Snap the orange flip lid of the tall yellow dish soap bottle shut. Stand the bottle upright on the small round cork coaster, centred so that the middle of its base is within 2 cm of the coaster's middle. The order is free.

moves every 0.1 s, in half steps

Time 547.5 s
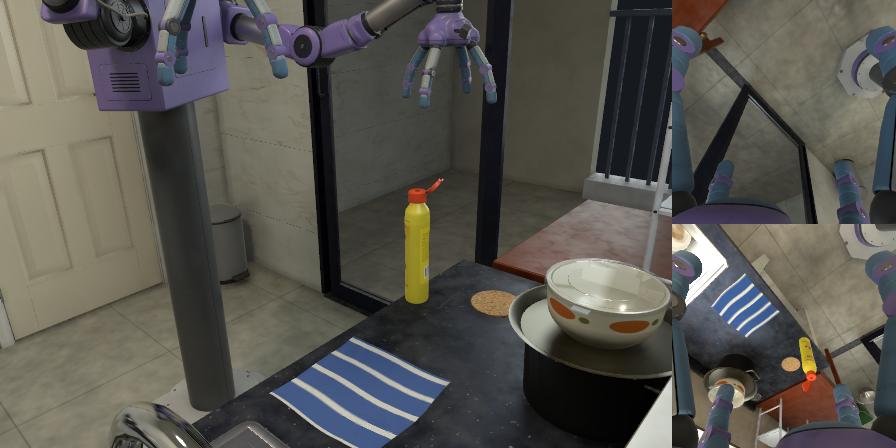C521 R458516464500600500560500580196t500390679i609500679m500609679r391500679 L563549580500600500440500420196t500610679i610500679m500390679r390500679

hold
Rt500509504i495500502m500495502r505500502
Rt500544512i477502509m500477509r523501509
Rt500583508i450504512m499450512r550502512
Rt500610488i439505510m499439510r561503510
Rt500594472i443504503m499444503r556503503
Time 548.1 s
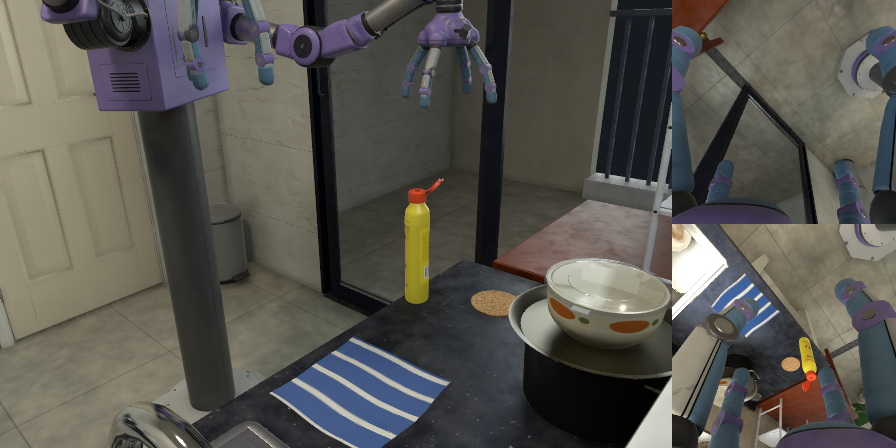C521 R458516464500600500560500580081t500469689i570504691m499569691r431502691 L563549580500600500440500420196t500610679i610500679m500390679r390500679

Rt500556474i465502499
Rt500521486i488501499m500489499r511501499
Rt500506495i499500499m500498499r502500499
Rt500495503i495498490m500493490r507499490
Rt500488508i491496469m501486468r514497468
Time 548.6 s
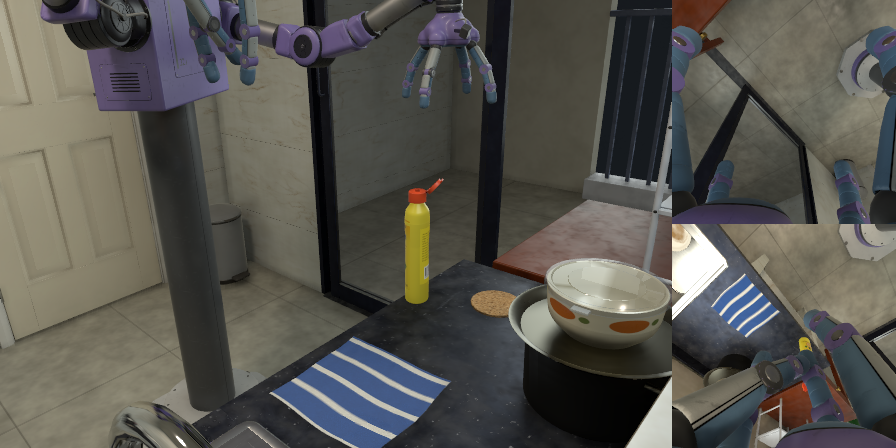C521 R458516464500600500560500580000t500524664i536505689m499536689r464503689 L563549580500600500440500420196t500610679i610500679m500390679r390500679

Rt500482512i497495448m501495449r505497449
Rt500487509i505496454m501504455r495497456
Rt500486509i505498473m501497465r488499472
Rt500490506i506500494m500505491
Ri503500496m500504496
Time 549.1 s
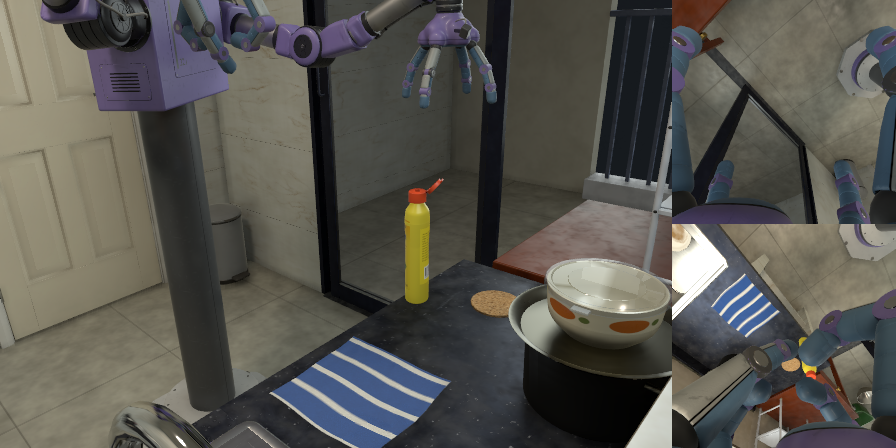C521 R458516464500600500560500580006t500506675i531500635m500531636r467500634 L563549580500600500440500420196t500610679i610500679m500390679r390500679

Rm500503496r498500498
R510504502503494496500t500498501
R524508502508486491500
R548518503513474482500
R576528505518462469500
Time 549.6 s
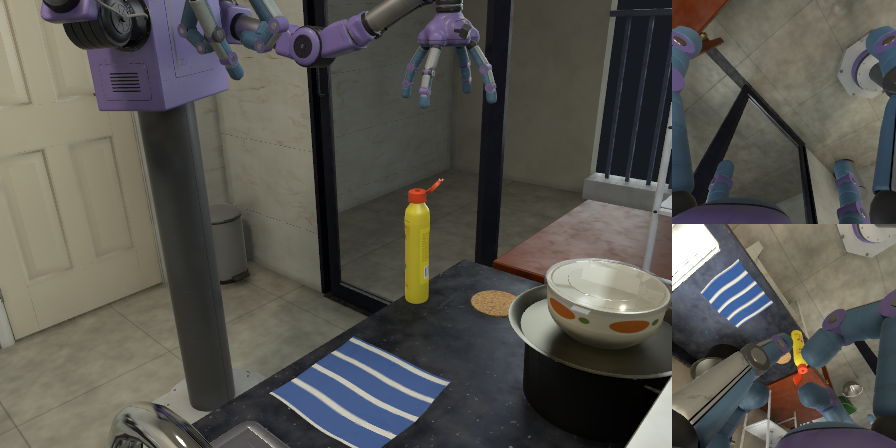C521 R463518465506600506551492586015t500500679i534500632m500534632r466500632 L563549580500600500440500420196t500610679i610500679m500390679r390500679

R595536503522456457500
R602540498521456451500
R600542498520460447500
R591542500518466446500
R581538502515474450500
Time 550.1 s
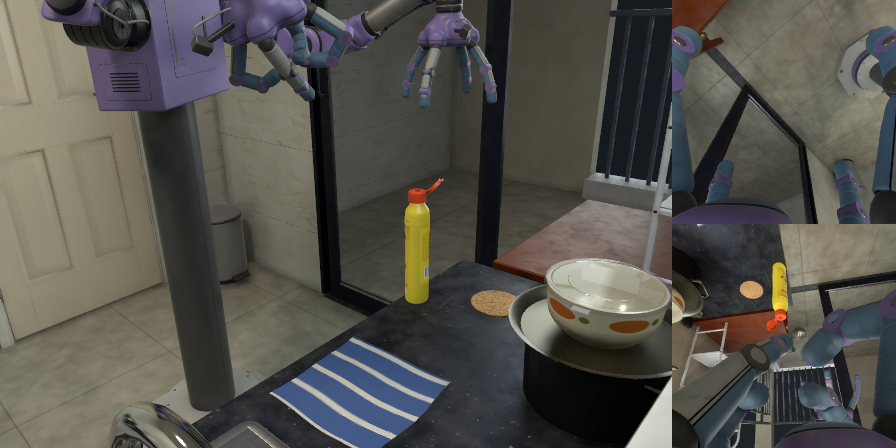C521 R489528467539587532506463593015t500500679i534500632m500534632r466500632 L563549580500600500440500420196t500610679i610500679m500390679r390500679

R572534505513482451500
R563530509510488453500
R557526508508492455500
R554526508502496454500
R550526507496498453500
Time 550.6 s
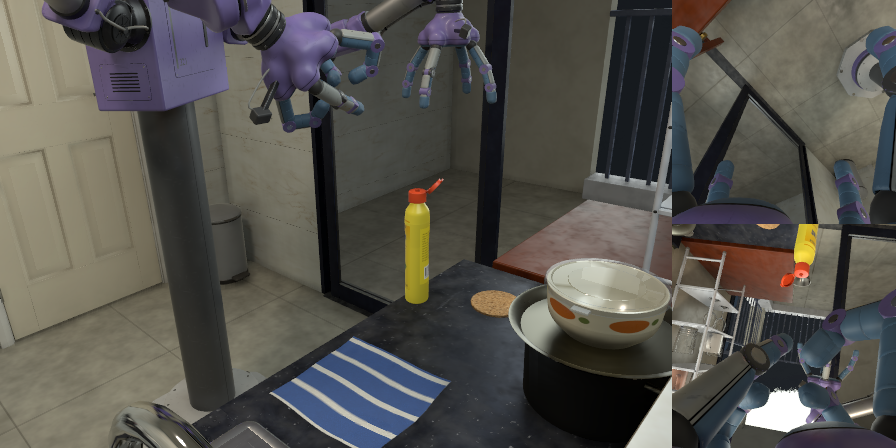C521 R506535469562565544481458589015t500500679i534500632m500534632r466500632 L563549580500600500440500420196t500610679i610500679m500390679r390500679

R542530505488502453500
R534536504479504456500
R524536504469506456500
R515534507459506456500
R510528512450508459500
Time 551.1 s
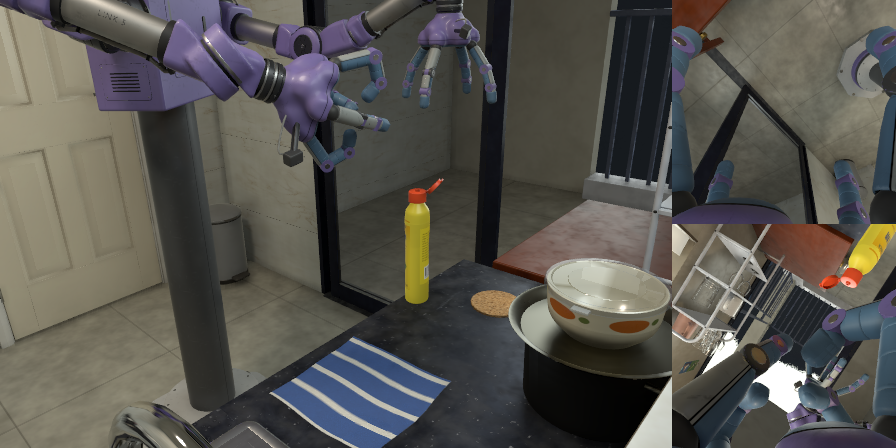C521 R516543470586540532469491595015t500500679i534500632m500534632r466500632 L563549580500600500440500420196t500610679i610500679m500390679r390500679

R510524514447510464500
R507518516445512468500
R503520515442516473500
R498518514443518480500
R492514511448518485500
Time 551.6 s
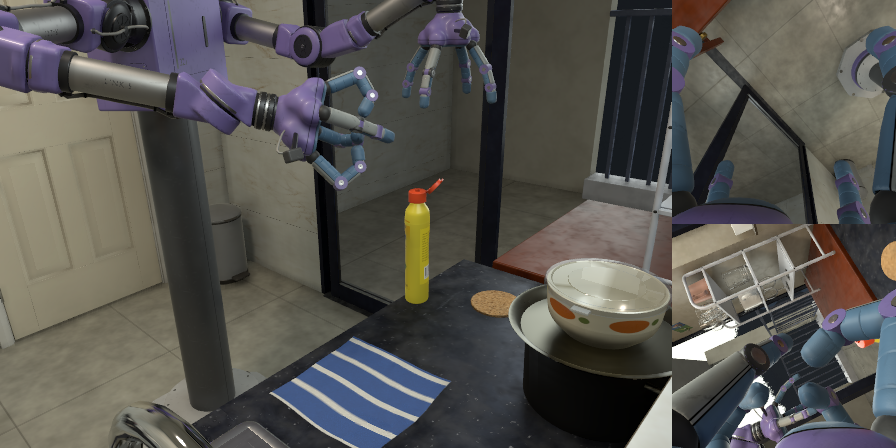C521 R517549472597525504485546587015t500500679i534500632m500534632r466500632 L563549580500600500440500420196t500610679i610500679m500390679r390500679

R490512510451518489500
R490508512454520496500
R489506514456520498500
R493504515461518503500
R498502512472516507500
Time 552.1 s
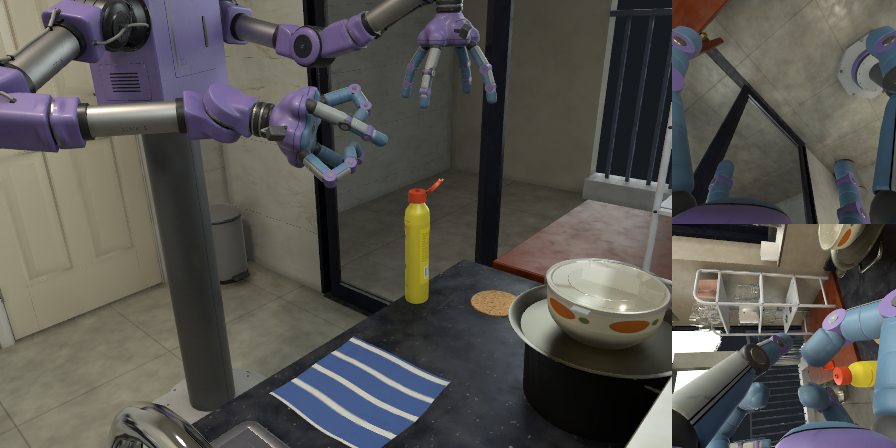C521 R514550474596518479499578563015t500500679i534500632m500534632r466500632 L563549580500600500440500420196t500610679i610500679m500390679r390500679

R508504512484512511500
R518510513489506514500
R528514513494500521500
R538514515497496526500
R547514521495490530500
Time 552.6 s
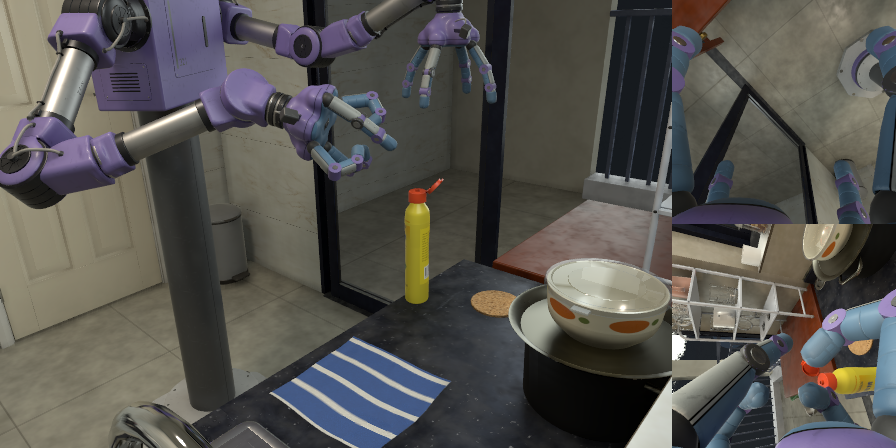C521 R520553478591531473489582556015t500500679i534500632m500534632r466500632 L563549580500600500440500420196t500610679i610500679m500390679r390500679

R554514526492484533500
R558514527489478537500
R559512525487476538500
R559512521485474540500
R557512520482470544500
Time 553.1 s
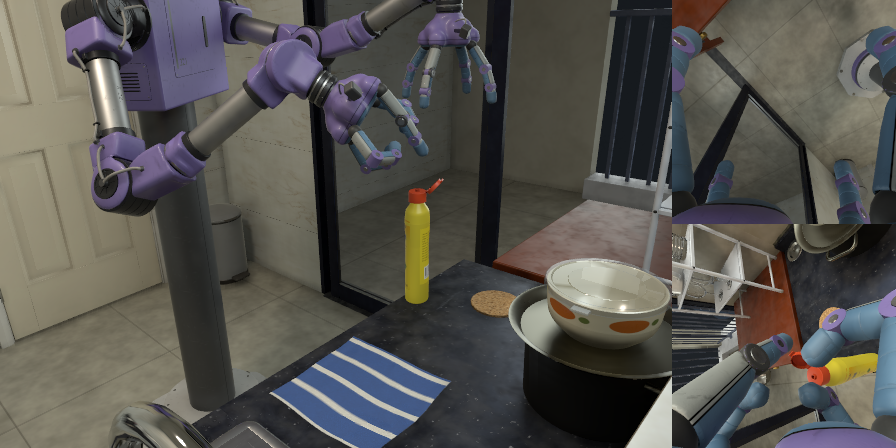C521 R535558485581557486452578541015t500500679i534500632m500534632r466500632 L563549580500600500440500420196t500610679i610500679m500390679r390500679

R557514520480466545500
R557514522480462545500
R552514526484462542500
R542512526487464536500
R529508521491472527500
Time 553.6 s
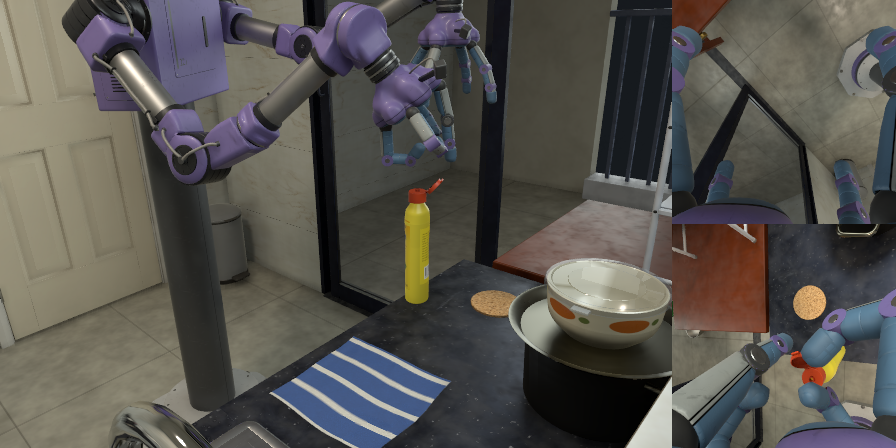C521 R548562492557582499418557507015t500500679i534500632m500534632r466500632 L563549580500600500440500420196t500610679i610500679m500390679r390500679

R516502515495482517500
R507500507497492508500
hold
R500502500500500500500
hold
R500502500
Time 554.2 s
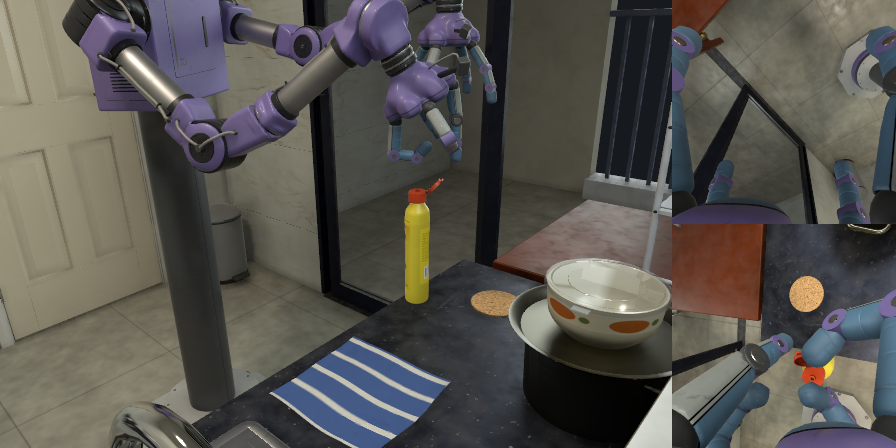C521 R550563494550587501413550497015t500500679i534500632m500534632r466500632 L563549580500600500440500420196t500610679i610500679m500390679r390500679

R500512500
R500526498
R502542498
R502550498
R500550502
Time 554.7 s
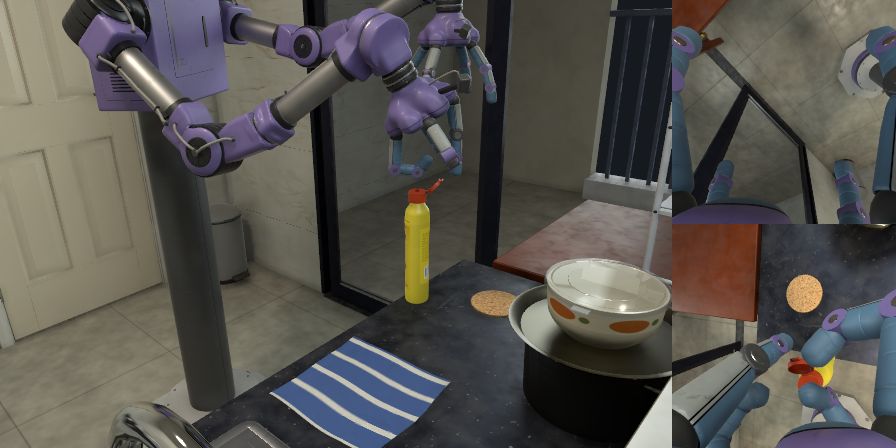C521 R550571494550587501413550498015t500500679i534500632m500534632r466500632 L563549580500600500440500420196t500610679i610500679m500390679r390500679

R495544503
R487524506
R478508508
R474494510
R476492512502502500500
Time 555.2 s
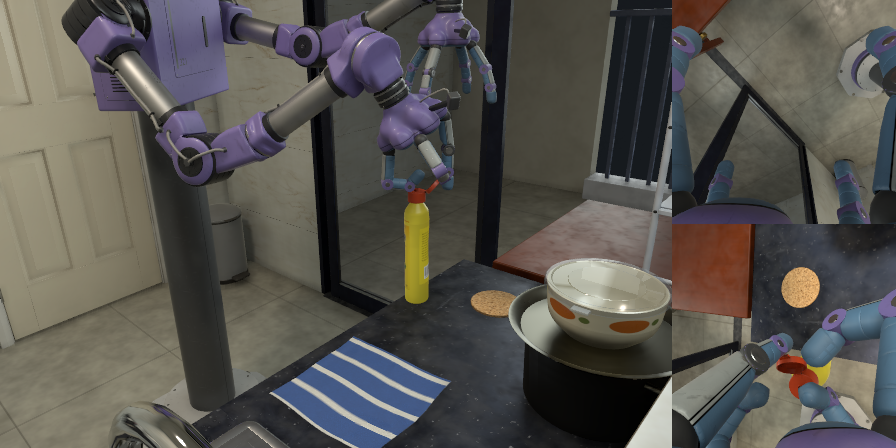C521 R546576495550586501414550498015t500500679i534500632m500534632r466500632 L563549580500600500440500420196t500610679i610500679m500390679r390500679

R478490510506508501500
R476490508510516502500
R476492510514526500500
R476492510520534502500
R476496510524538502500
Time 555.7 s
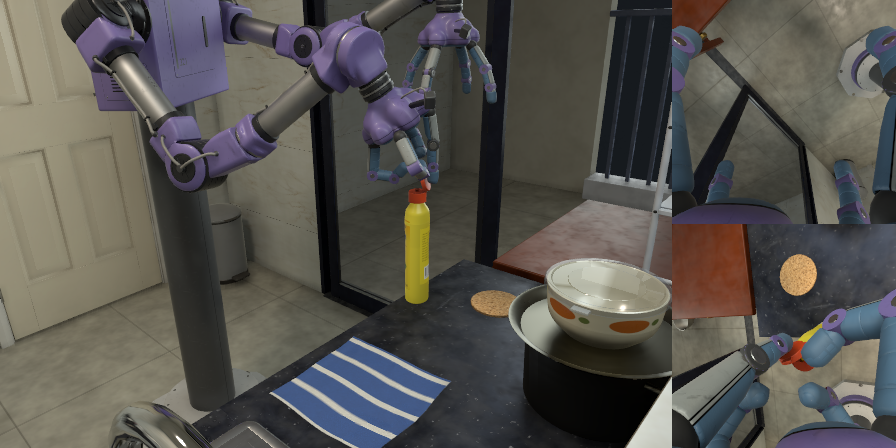C521 R540574498550586501415549519015t500500679i534500632m500534632r466500632 L563549580500600500440500420196t500610679i610500679m500390679r390500679

R476496510524540500500
R476498512524542500500
R477498512524542502500
R478502510524540502500
R480506511522536502500
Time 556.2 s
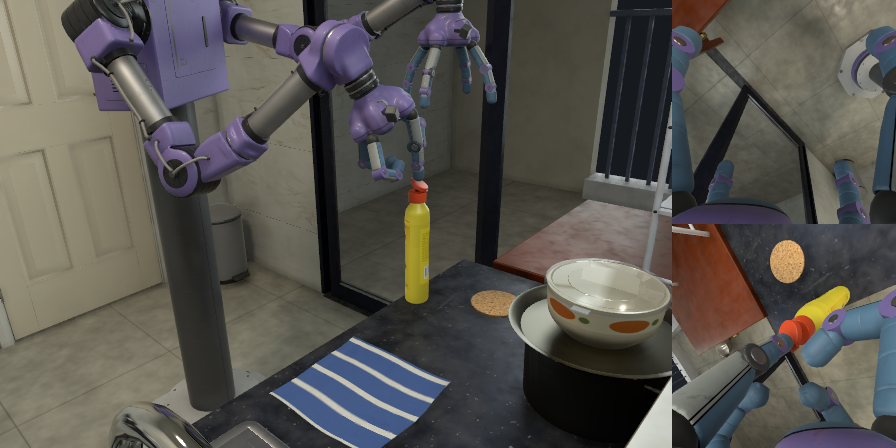C521 R534573501550587501430540559015t500500679i534500632m500534632r466500632 L563549580500600500440500420196t500610679i610500679m500390679r390500679

R485512505514524500500
R493516503506510501500
R498520502502504500500
R500524502
R500532500
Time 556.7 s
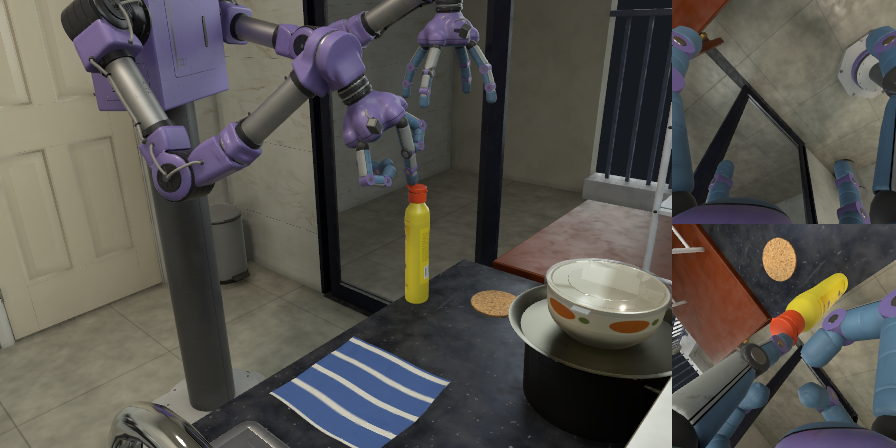C521 R531576502551586500438536570015t500500679i534500632m500534632r466500632 L563549580500600500440500420196t500610679i610500679m500390679r390500679

R502542498502498502500
R502548500
R500556500
R502558500t500499500
hold
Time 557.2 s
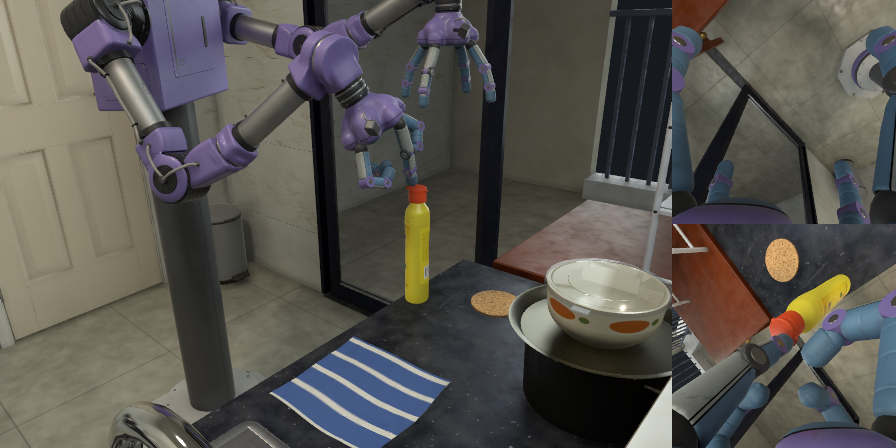C521 R531576502553585500439538570014t500500679i534500632m500534632r466500632 L562549580500600500440500420196t500610679i610500679m500390679r390500679

R502548500
R502534498
R502520498
R502504500
R502488500
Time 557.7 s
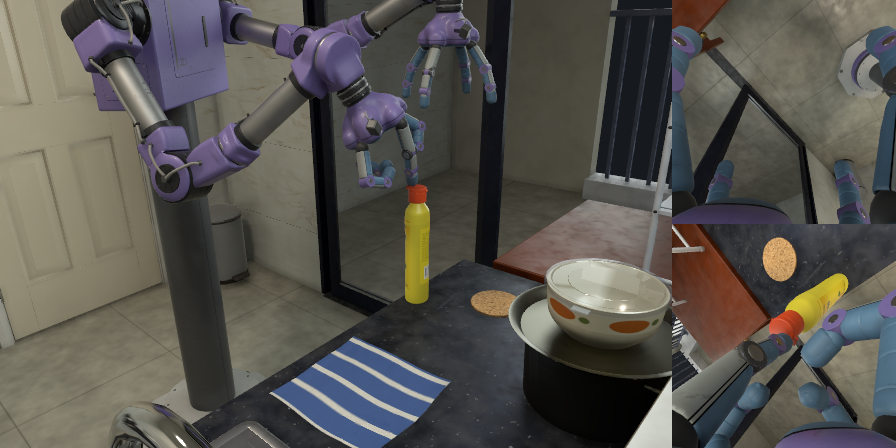C521 R531576502551586501438536570015t500499679i534500632m500534632r466500632 L563549580500600500440500420196t500610679i610500679m500390679r390500679

R502472500t500501500
R502462500
R500468500
R500480500
hold
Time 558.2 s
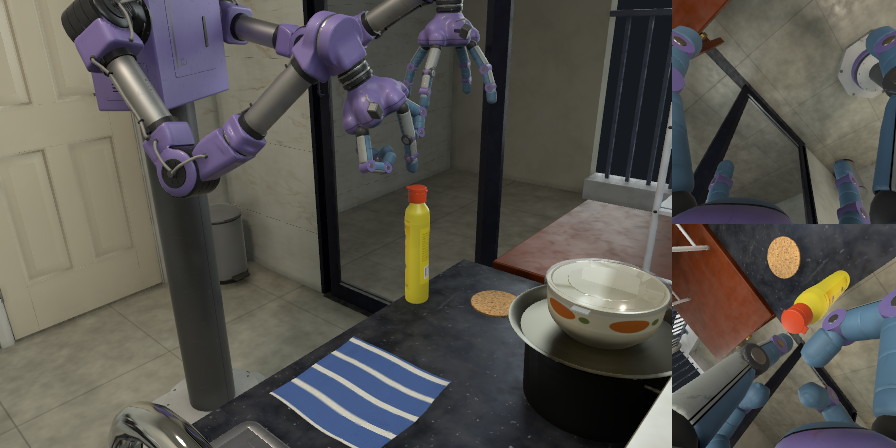C521 R531569502550587501438535570015t500500679i534500632m500534632r466500632 L563549580500600500440500420196t500610679i610500679m500390679r390500679

hold
hold
Rt500496502i502500505m500501504r499500505
Rt500471510i517500527m500510523r483500527
Rt500432512i559500543m500537544r444500544
Rt500408501i592500530m500564542r404500527
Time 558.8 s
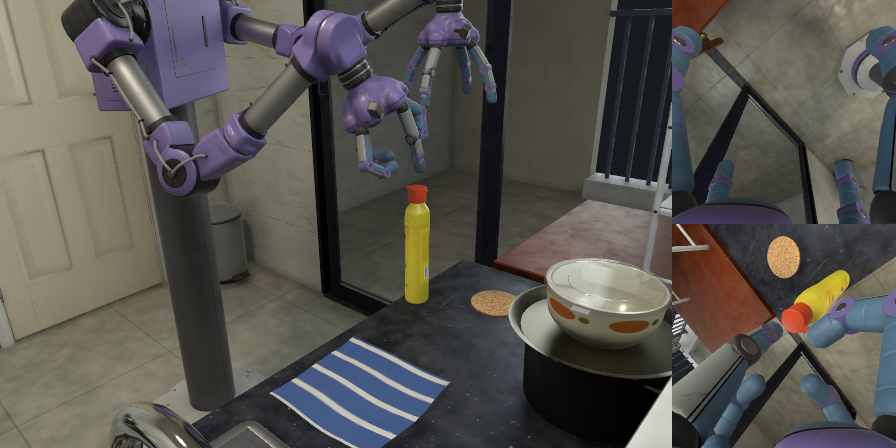C521 R531569502550587501438535570053t500472689i551500659m500544655r450500659 L563549580500600500440500420196t500610679i610500679m500390679r390500679

Rt500423492i589500504m500564524r408500501
Ri559500484
Rt500479492i526500484m500518498r476500486
Ri510500492r491500493
Rt500494498
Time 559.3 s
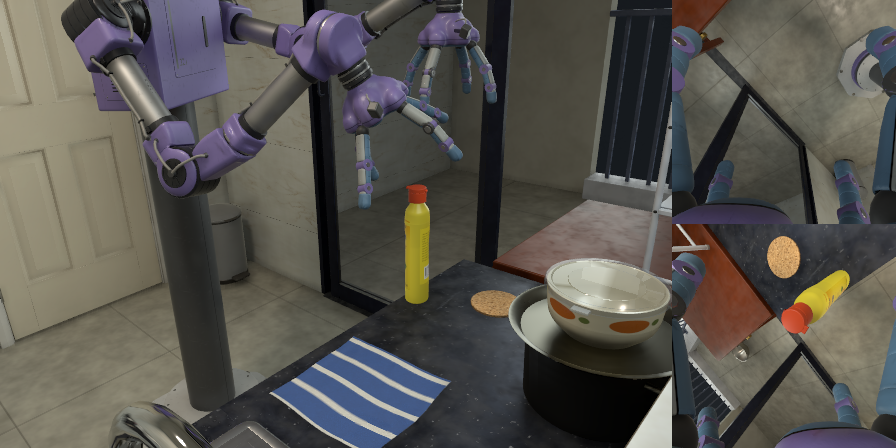C521 R531569502550587501438535570196t500392679i642500661m500608679r356500660 L563549580500600500440500420196t500610679i610500679m500390679r390500679

Rt500501500m500498500
R500506498504508499500t500516500i502500498m500488500
R500514498513518496500t500514500
R498526498521532494500t500510499m500489499
R497536495530544491500t500505499m500490499
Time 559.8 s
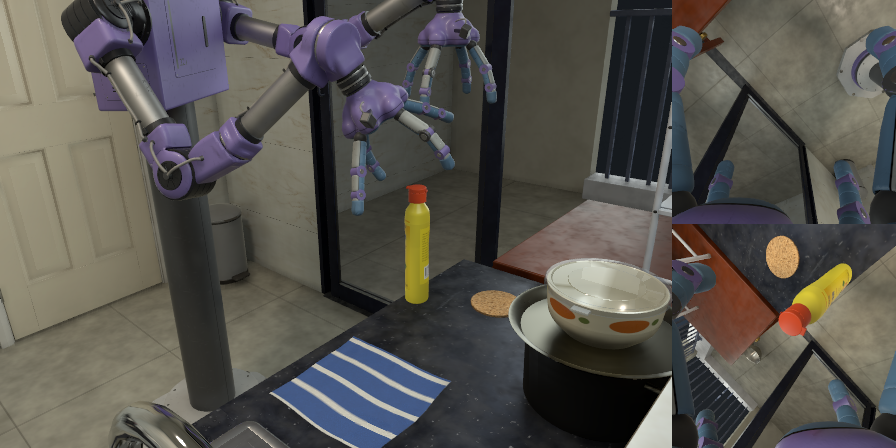C521 R532571502552586502445531577174t500404679i646500658m500597679r354500658 L563549580500600500440500420196t500610679i610500679m500390679r390500679

R497540495532548491500t500504500m500489500
R497540495532546491500t500505500m500488500
R499538496528540491500t500507500m500487500
R499540496522534492500t500508500m500488500
R500538498517526495500t500508500m500488500
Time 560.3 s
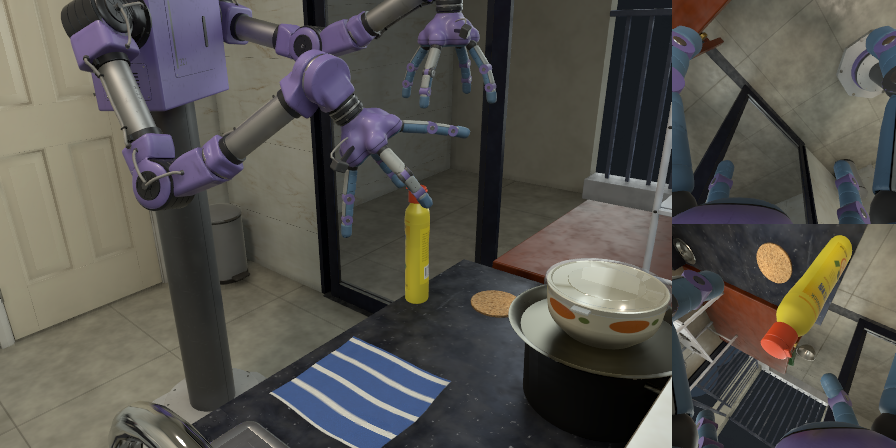C521 R531582500560580502486508599146t500413679i646500657m500579679r354500658 L563549580500600500440500420196t500610679i610500679m500390679r390500679

R502538500513518496500t500508500m500488500
R504536499509512497500t500508500m500488500
R504536499504508499500t500508500m500488500
R506536501502504498500t500509500m500488500
R506536501t500509500m500488500
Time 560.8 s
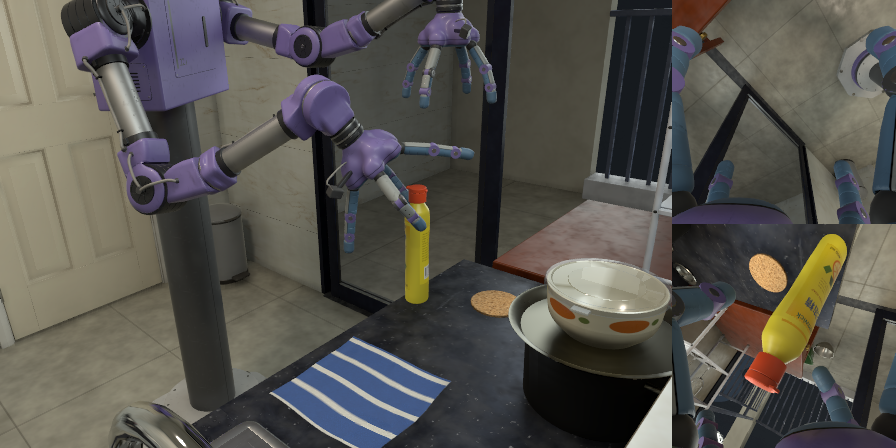C521 R532592500561579502497500600117t500426679i646500657m500562679r354500658 L563549580500600500440500420196t500610679i610500679m500390679r390500679

R506534499t500511500m500489500
R506532499t500512500m500495500
R504526501t500512500m500496500
R502516500t500512500
R500508500t500501500m500497500
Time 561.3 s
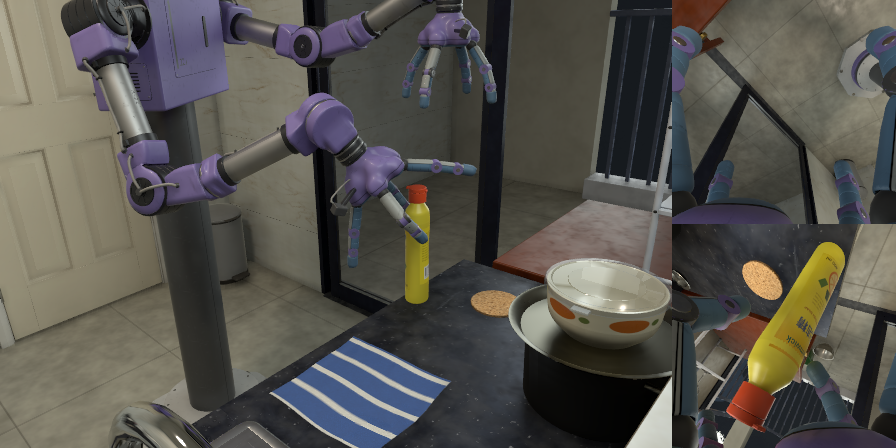C521 R534599500562579502497500600091t500441679i646500657m500552679r354500658 L563549580500600500440500420196t500610679i610500679m500390679r390500679

Rt500507498i496500503m500487497r504500503
Rt500501500i499500500m500499500r499500500
Rt500510498i497500502m500491497r502500502
Rt500503501i503500498m500504501r497500498
Rt500503501m500498501r499500499
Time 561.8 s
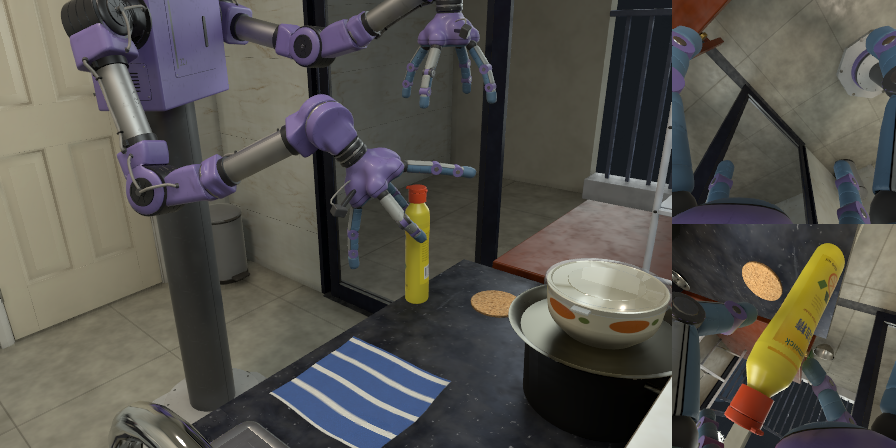C521 R534600500562579501497500600073t500451678i644500659m500544677r355500659 L563549580500600500440500420196t500610679i610500679m500390679r390500679

Rt500502501m500499502
Rt500504500
Rt500505500m500496500
Rt500505500m500495500
Rt500504500m500495500
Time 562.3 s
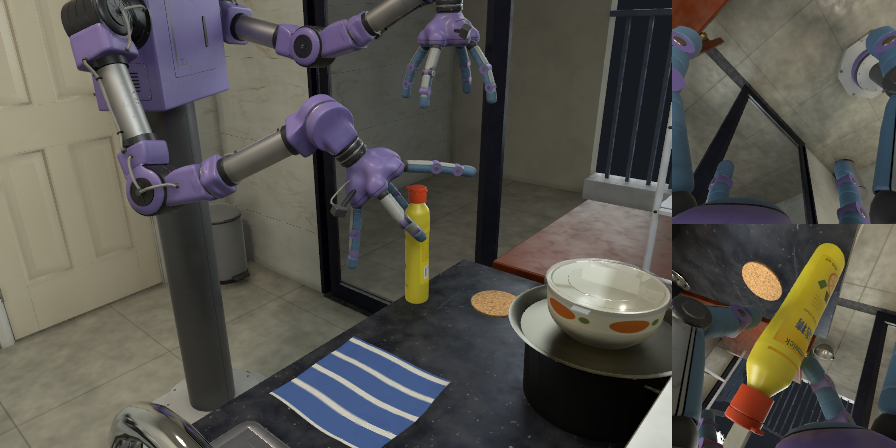C521 R534600500562579501497500600066t500456679i646500657m500541679r354500658 L563549580500600500440500420196t500610679i610500679m500390679r390500679

Rt500505500m500495500
Rt500504500m500495500
Rt500504500m500495500
Rt500504500m500495500
Rt500504500m500501500
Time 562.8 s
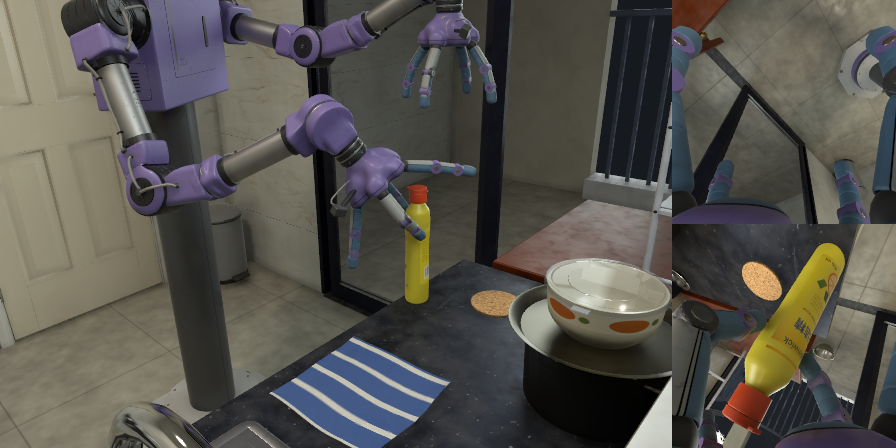C521 R534600500562579502497500600053t500462679i646500657m500535679r354500657 L563549580500600500440500420196t500610679i610500679m500390679r390500679

Rt500504500
Rt500504498i499500501m500491496r501500501
Rt500508496i495500504m500480492r506500505
Rt500513493i491500507m500472487r508500506
Rt500515493i492500507m500476489r508500506
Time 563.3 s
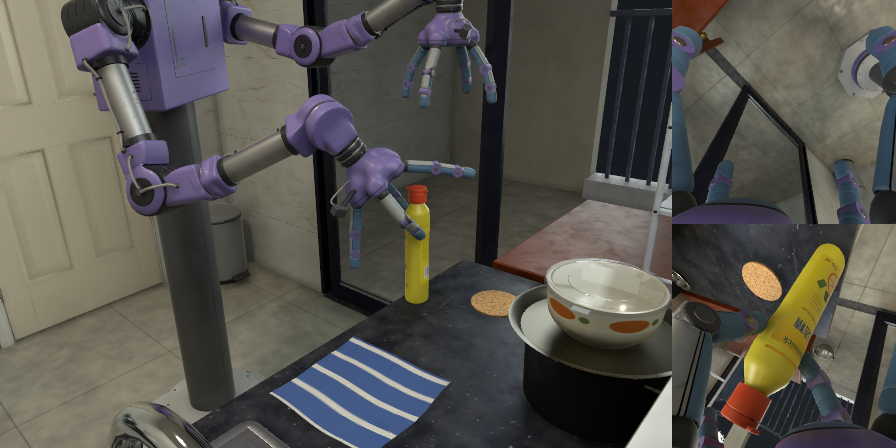C521 R534600500562579501497500600049t500464678i643500660m500533678r357500660 L563549580500600500440500420196t500610679i610500679m500390679r390500679

R502494500i492500506m500478490r508500506
R502484500i492500506r508500506
R509472497i492500506m499479490r508500505
R515462495i497500502m498478490r508500505
R528464493r508500505
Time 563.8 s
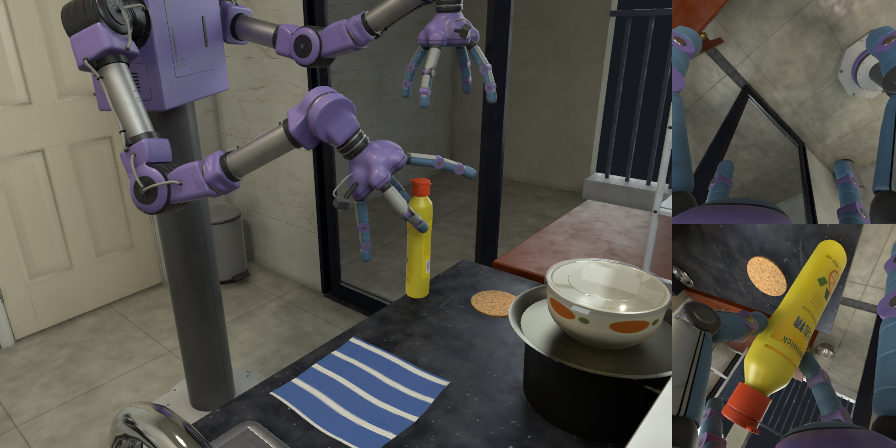C521 R535596500562579502497500600049t500464678i628500672m501532678r369500669 L563549580500600500440500420196t500610679i610500679m500390679r390500679

R540470491r508500504
R555482486i499500500r508500504
R566492481i498500501r508500504
R577496479i496500502
R585498477i495500503m498479490r504500503
